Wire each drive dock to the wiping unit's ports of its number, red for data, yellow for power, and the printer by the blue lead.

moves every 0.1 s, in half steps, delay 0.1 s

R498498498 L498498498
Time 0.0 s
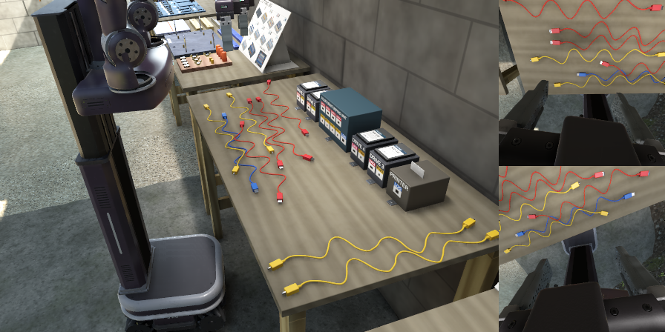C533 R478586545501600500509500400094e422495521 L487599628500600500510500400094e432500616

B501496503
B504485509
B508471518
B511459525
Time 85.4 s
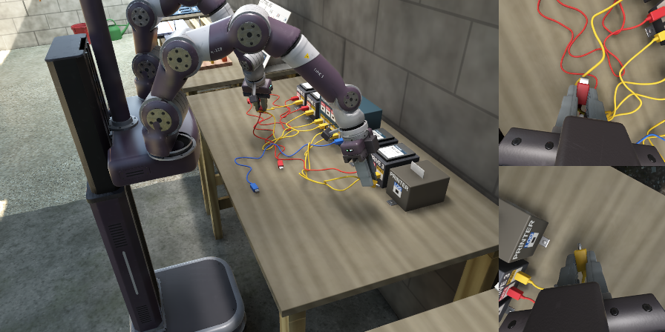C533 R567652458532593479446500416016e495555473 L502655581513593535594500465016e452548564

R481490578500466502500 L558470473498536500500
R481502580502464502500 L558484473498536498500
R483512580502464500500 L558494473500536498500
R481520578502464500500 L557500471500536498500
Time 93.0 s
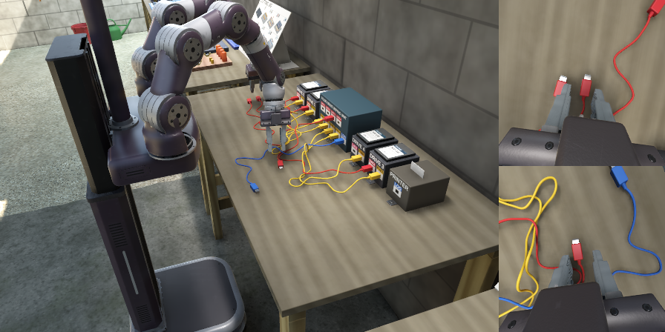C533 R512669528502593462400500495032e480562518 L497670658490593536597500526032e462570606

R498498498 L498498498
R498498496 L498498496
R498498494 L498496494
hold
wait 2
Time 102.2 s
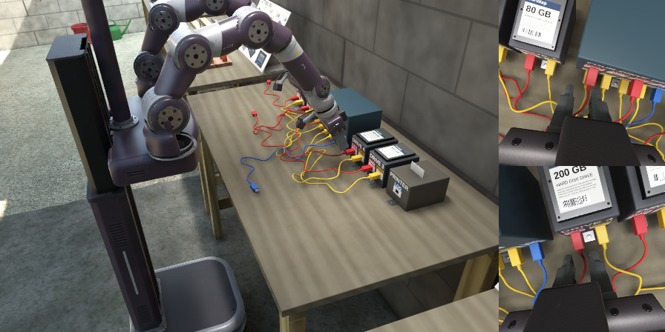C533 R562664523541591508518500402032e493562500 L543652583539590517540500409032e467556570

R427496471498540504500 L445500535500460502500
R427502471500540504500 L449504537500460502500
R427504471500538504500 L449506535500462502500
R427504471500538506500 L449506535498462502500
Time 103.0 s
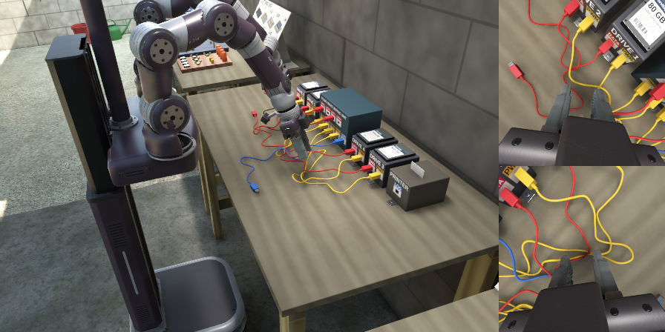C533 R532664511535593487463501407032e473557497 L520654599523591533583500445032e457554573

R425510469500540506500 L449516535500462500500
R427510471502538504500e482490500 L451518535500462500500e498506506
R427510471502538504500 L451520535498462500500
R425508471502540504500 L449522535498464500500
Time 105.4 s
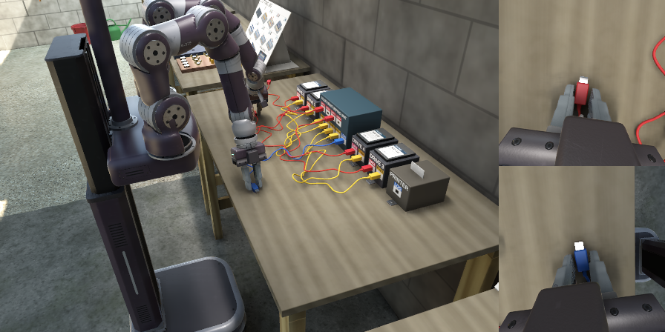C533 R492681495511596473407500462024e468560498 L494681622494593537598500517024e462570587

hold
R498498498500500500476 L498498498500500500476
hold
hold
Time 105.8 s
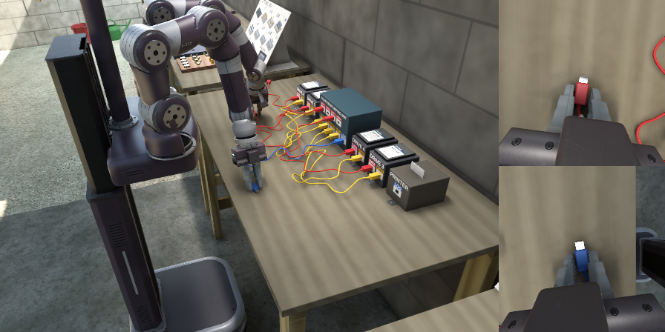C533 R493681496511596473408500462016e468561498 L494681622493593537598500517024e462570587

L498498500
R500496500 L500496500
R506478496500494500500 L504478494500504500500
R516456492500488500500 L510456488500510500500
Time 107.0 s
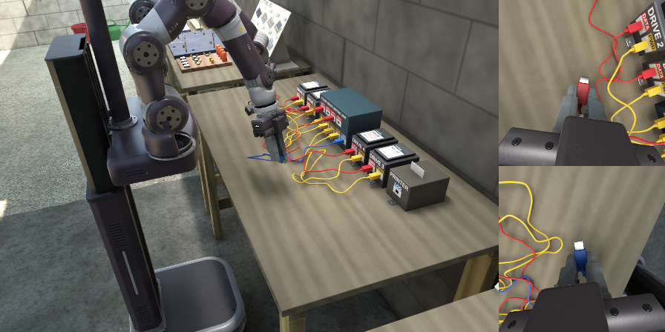C533 R513651488521596481433500426016e464539486 L506651605510593536597499474016e452550575

R582482474500462498500 L555480427500536500500
R582492472500464498500 L557490423498536498500
R584502472500464498500 L555496421498536500500
R586508472500464498500 L557500421500536500500
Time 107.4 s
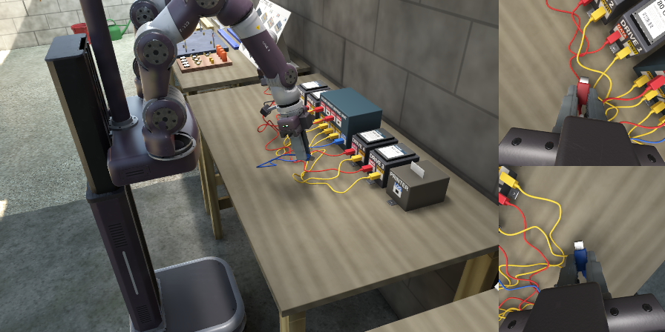C533 R531648482526596487455500411016e472538483 L518647589519593533587500450016e454549569

R584514472500464498500 L555504421498536498500
R582520472500462498500 L555506423498536498500
R578530475500462498500 L553508427498536500500
R576538477500464498500 L551510429498536500500
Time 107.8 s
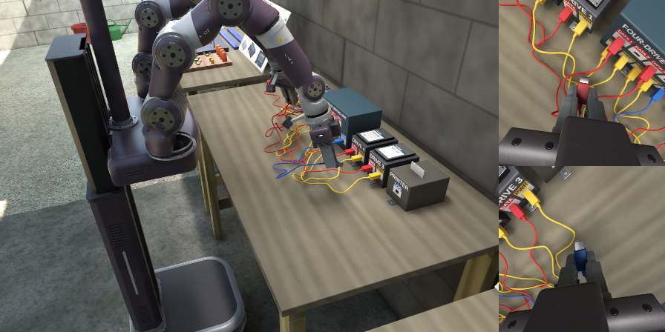C533 R549652476528596495482500402016e485543478 L530648572526593527571500429016e459552563

R576548477500464498500 L549516433500536498500
R572552479500464498500 L547518437500536498500
R566548483500468498500 L549520445498534498500
R560544485500472498500 L551524455498530500500
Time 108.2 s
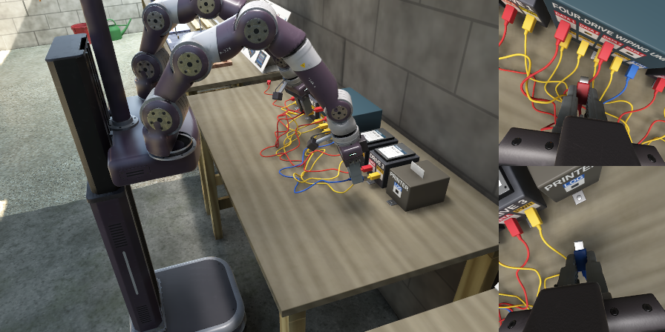C533 R565662470528596502508500400016e499555473 L540652558532593519549501413016e466556558

R558538491500476498500 L553528469498526500500
R554534495502480498500 L554530481498522498500
R544528497502484498500 L546528489500516498500
R532522497500488498500 L532520493500512498500
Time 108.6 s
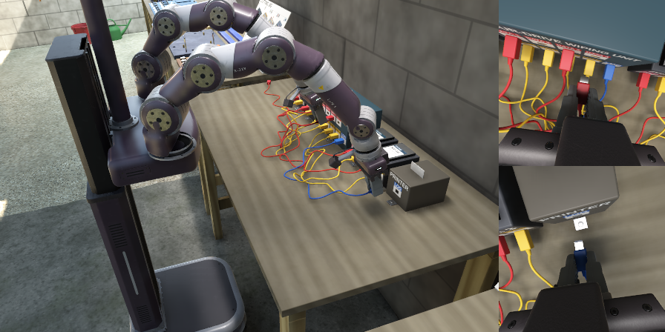C533 R577670468527596508525501403016e508568469 L552658552535593512533500406016e474565555

R516510500 L516508498
hold
R496496502500498500500 L496498502
hold
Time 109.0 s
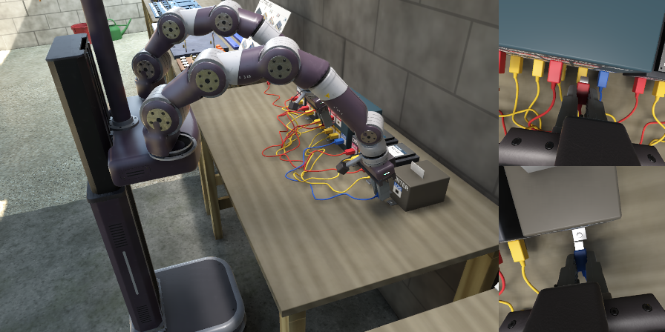C533 R581673467528596509529500404016e511574469 L556660551536593511529500404016e477569555

R498498502500500500500
R498500502
hold
L496498502
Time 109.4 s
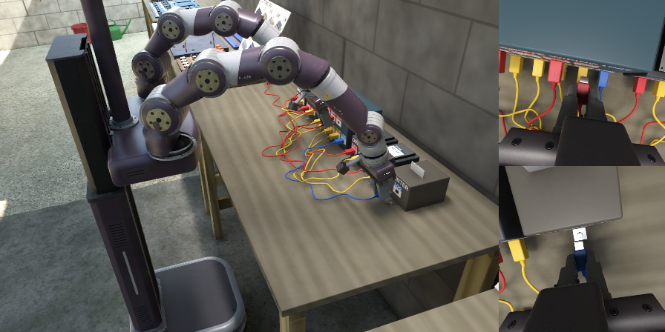C533 R581673467528596509529500404016e511574468 L556660551536593511529500404016e477569555

L496498504
hold
hold
hold
R510498504 L508500504
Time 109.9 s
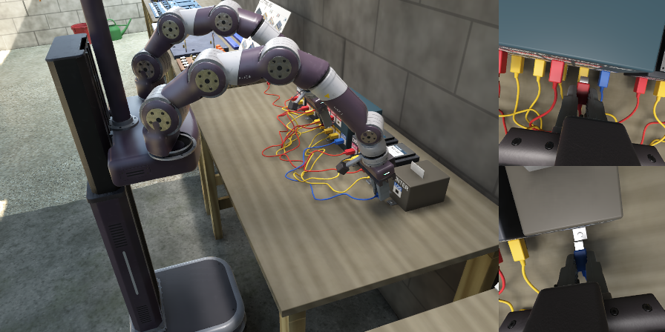C533 R581673467528596509529500404016e511574468 L555660551536593511529500404016e477569555

R520498506498498498500 L516500506
R520498508 L518500508
R518496508 L516500508
R516498508 L516496506500500498500
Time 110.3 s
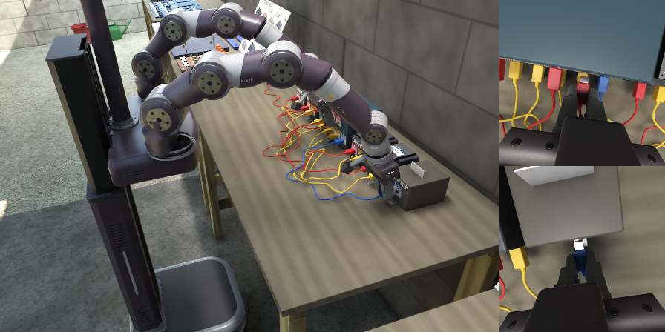C533 R584673468528596508530499405016e512577469 L558661552536593511529500404016e479571556

R516498508 L514498508
R526498510502500496500 L524498510502500494500
R536498513502500492500 L534498513502500492500
R542498515502500490500 L542496515502500490500
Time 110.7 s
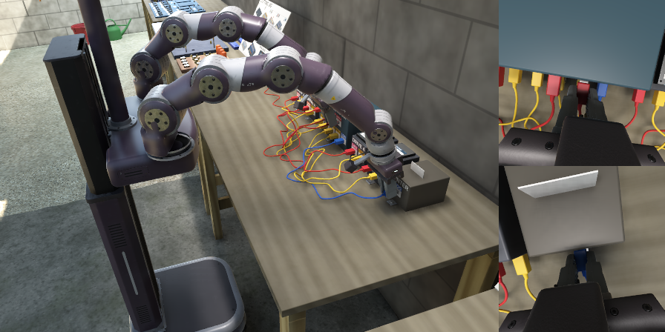C533 R587673469527596508530500405016e514580470 L560661552535593511529500404016e481574556

R550496517502500488500 L548496515502500488500
L542496513
R544496513
hold
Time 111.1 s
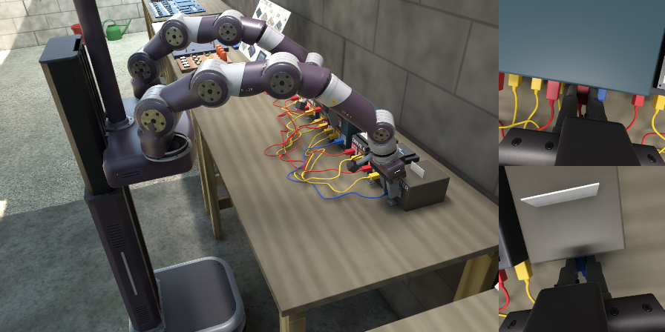C533 R588673469528596509530500405016e515584470 L561661553536593512529501404016e482577556

hold
hold
hold
hold
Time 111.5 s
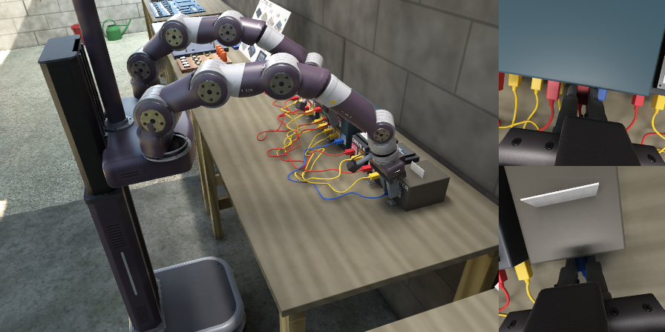C533 R588673469528596509530500404016e515584470 L561661553536593512529501404016e483578557

hold
R530496509 L530496511
R518496506 L518498508
R510496504 L510498504
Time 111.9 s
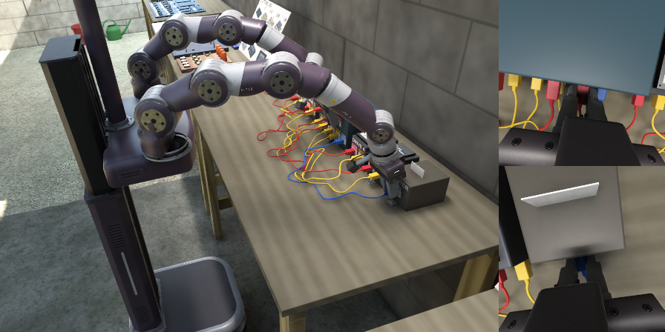C533 R588673469529595509530500405016e515584470 L561661553536593511529500404016e483577557

R502496502502500492510 L502498504502500492510
R502496502502498494508 L502498504502500494508
hold
hold
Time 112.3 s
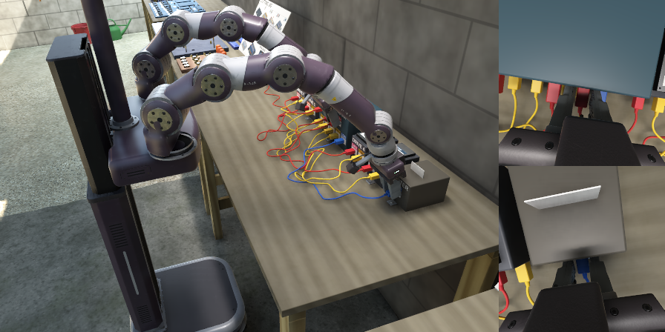C533 R589673470531595509530500405024e514579470 L562661554539591512530500404024e480573556

R494492500 L492490498
R488480498 L484474498
R478466494 L472460501500496498500
R456456489498500506500 L446456515500486500500
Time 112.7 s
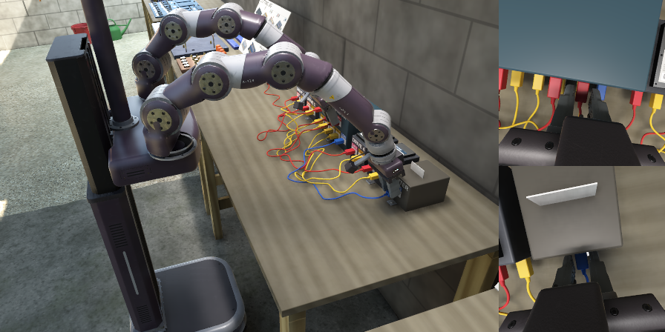C533 R587671469532594510530500405024e512577469 L560658553540591513530500405024e479571556

R436452481496500512536 L425460535500474500508
R429450471496500512500 L427474565500468500500
R429450463 L442488589500470500500
R433450461500502502500 L458500603502472500500
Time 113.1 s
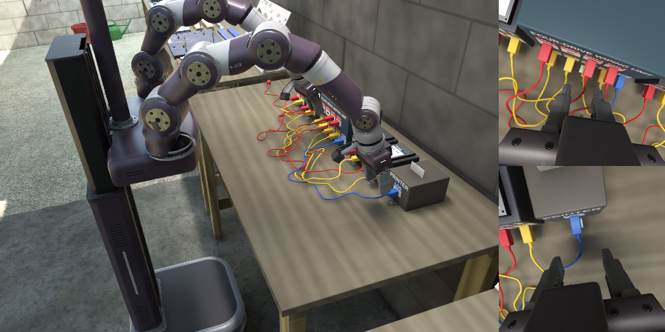C533 R574661464526596508530499405060e506565468 L547651563538590519547499412032e469560558

R437450459 L468504605502474498500
R443452461502500500500 L468504607502476498500
R449458465502500498500 L468504607502476500500
R462468475 L468506607502474500500
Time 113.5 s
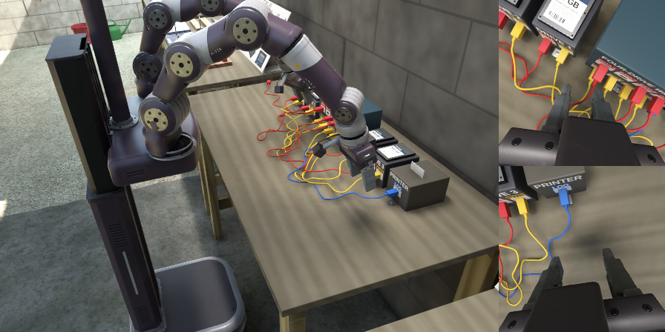C533 R562651455528596509530500405060e495552463 L540652585535590527562499421032e466557567

R474480482 L470508607504474498500
R486490492 L470510607504476498500
L470512607502476500500
L470514605502476500500
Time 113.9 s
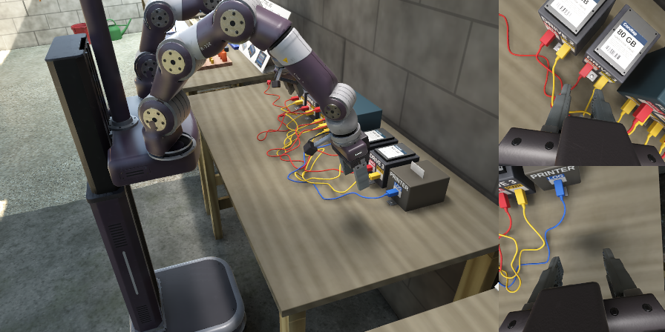C533 R557647452528596509529500404060e490548462 L534654608530589534575500434032e464558576

L470514605504476498500
L470514605504476498500
L470518605502476498500
L470518605502476498500
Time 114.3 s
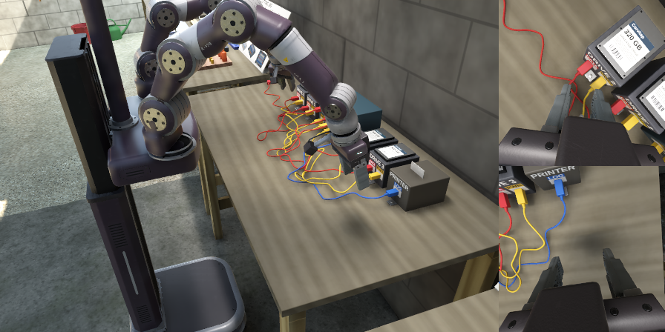C533 R557647452528596509529500404060e490548462 L529657630524588540586499448032e464562586

L470516605504478498500
L470514605504478496500
L470514605502478496500
L470516603502480494500
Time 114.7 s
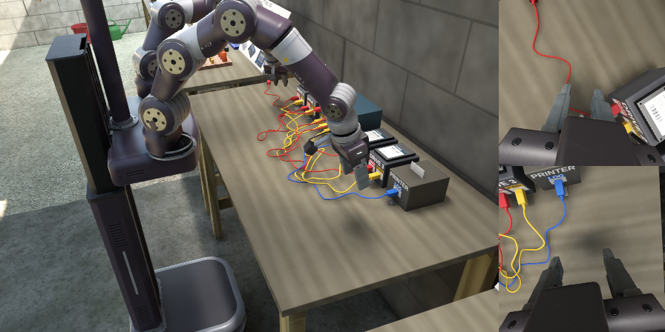C533 R557647452528596509529500404060e490548462 L523661652519588544593498463032e465567597

L470514605502480492500
L470512605502480490500
L470512603502482488500
L470512603502484486500
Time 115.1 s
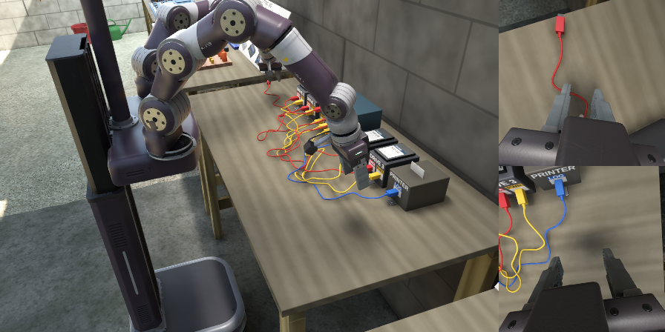C533 R557647452528596509529500404060e490548462 L517665674518587547597493477032e463574609

L470512603502486486500
L472510599502486486500
L474508589504486488500
R498498498 L479506568504490490500
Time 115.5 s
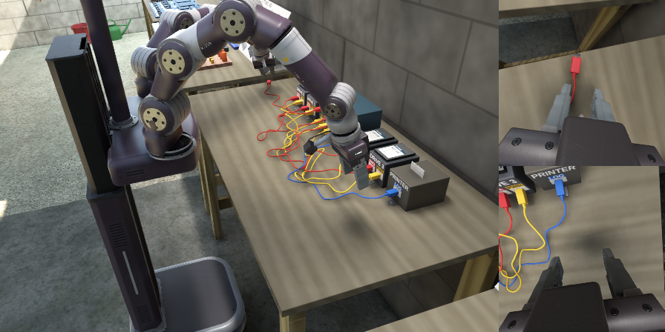C533 R557647453528596509529500404060e490548462 L512667695521585549598483487032e460583621

L487504546502494492500
L492500522
L496498506
hold
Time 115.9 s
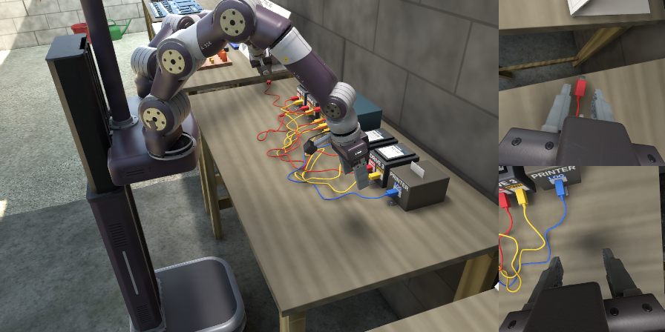C533 R557647452528596509529500404060e490548462 L510668704522583551597479491032e458589626

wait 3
L500498498
hold
hold
L498496498
hold
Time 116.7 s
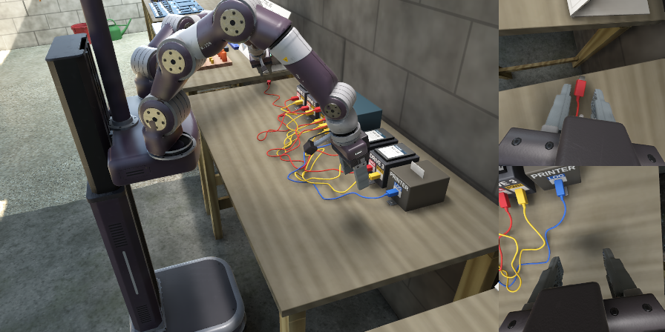C533 R557647452528596509529500404060e490548462 L510668704522583551597479491032e458589626

L498500498
L504512502500502500500
L508526506502504500500
L510536508502506500500
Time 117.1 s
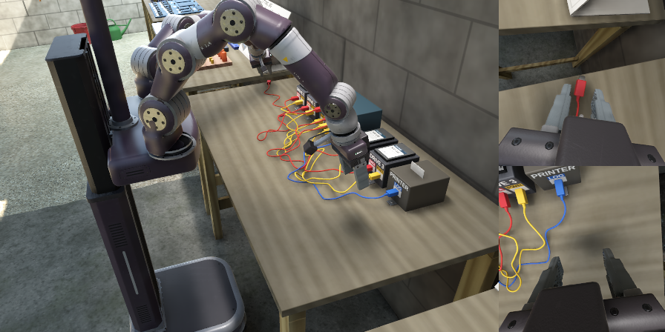C533 R557647452528596509529500404060e490548462 L510669704523583551597479491032e458590626

L508538506
L504534502500502500500
L500524500500502498492
L498512500
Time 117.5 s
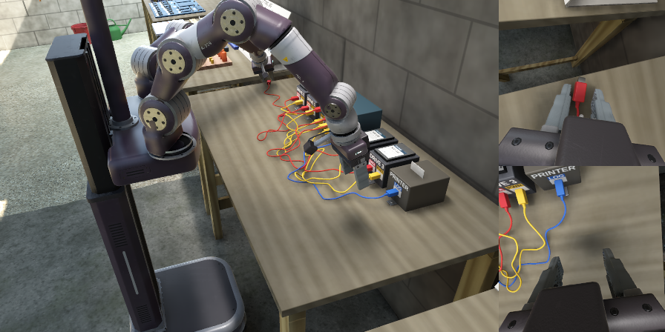C533 R557647452528596509529500404060e490548462 L512678706524583550597480488032e459599628

L498502500
L498498498
L498498498500500500476
L498498498
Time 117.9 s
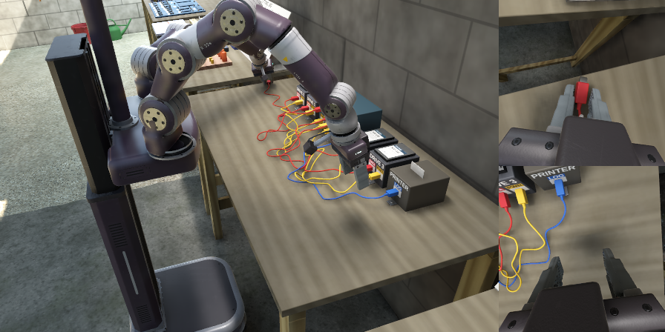C533 R557647452528596509529500404060e490548462 L512680706525583550597479487024e459601628

L498500496
L500480492500504500500
L500454482498508502500
L503428468494514508500
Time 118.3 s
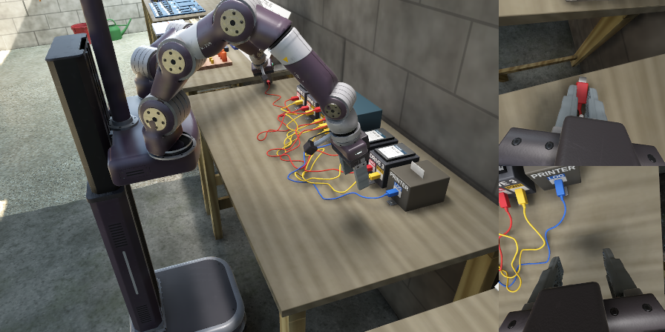C533 R557647453528596509529500404060e490548462 L512678705525583550597479486016e459598628

L507414452488518514500
L509414444482520520500
L511420438480520524500
L513430426484522522500
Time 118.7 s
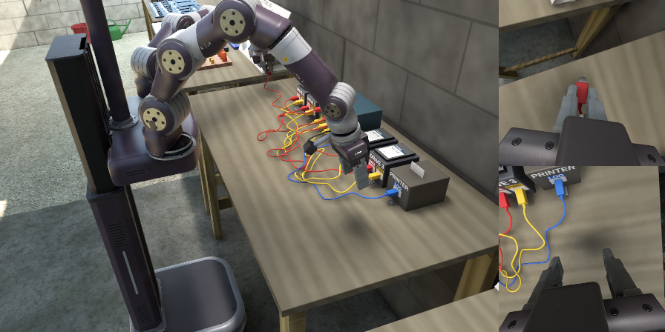C533 R557647452528596509529500404060e490548462 L514662696523588541596486476016e459583624

L516442414486524520500
L516456404490522516500
L518470396494522512500
L518482392496522506500
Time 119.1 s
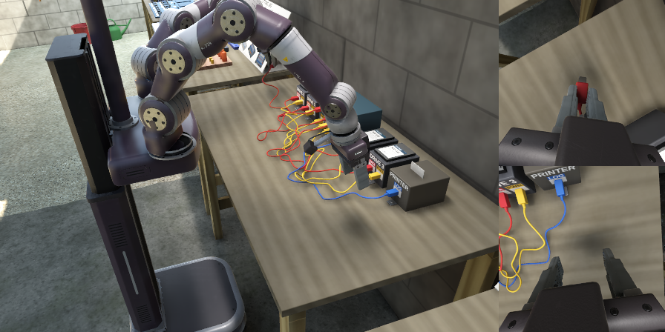C533 R557647452528596509529500404060e490548462 L517650679515594530592498461016e462571616

L518488394496520504500
L520494394496518504500
L520498394496518502500
L520498392496518500500
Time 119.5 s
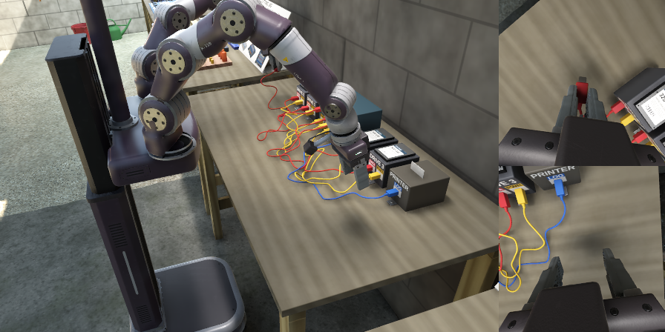C533 R557647452528596509529500404060e490548462 L521648656516595526585500448016e462561605

L520498394498518500500
L520500392498520500500
L518500394498520500500
L518500396500520500500
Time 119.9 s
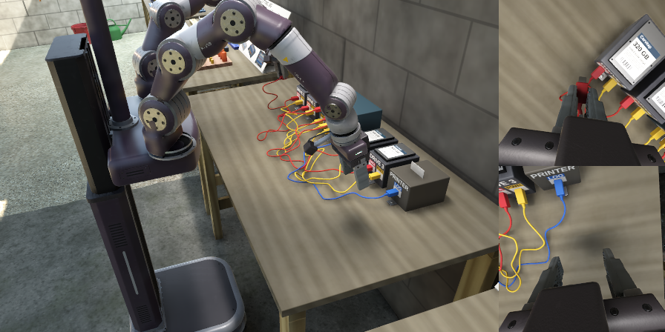C533 R557647452528596509529500404060e490548462 L525648634519595523577500437016e463555593

L518502396502520498500
L520502396502520496500
L520504394502522496500
L520504394504524492500
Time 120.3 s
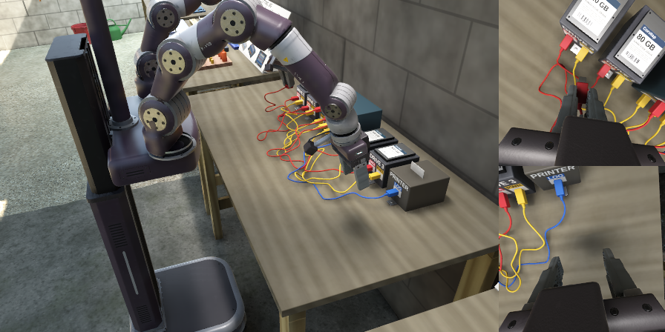C533 R557647452528596509529500404060e490548462 L529648611523595522567501426016e463552583

L518508394506524490500
L520508396506524488500
L522510398506526488500
L526514411504526488500
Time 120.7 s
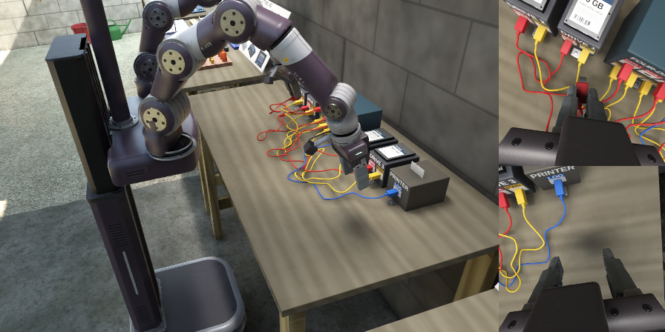C533 R557647452528596509529500404060e490548462 L534650589533592522554501416016e462552572

L535518429504524486500
L545526451502522486500
L551528469502520486500
L546526483500516488500
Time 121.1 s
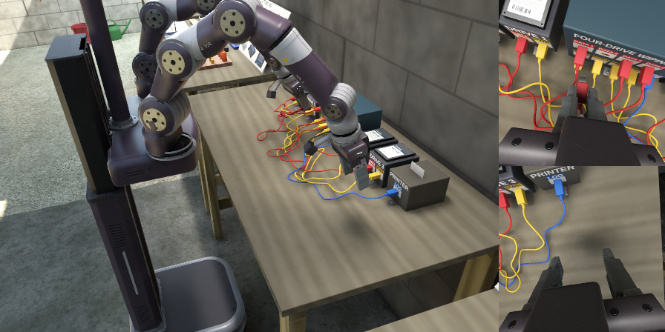C533 R557647452528596509529500404060e490548462 L541654573545588518538500408016e464557565

L534518491500512492500
L518508498500508494500
hold
hold
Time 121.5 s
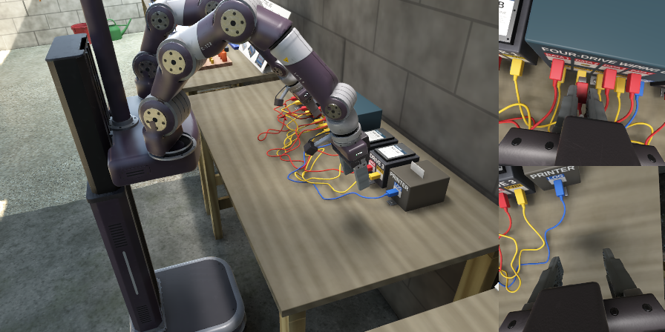C533 R558647452528596509529500404060e490548462 L549659570551585514529498404016e468563564

hold
hold
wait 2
L496498504
hold
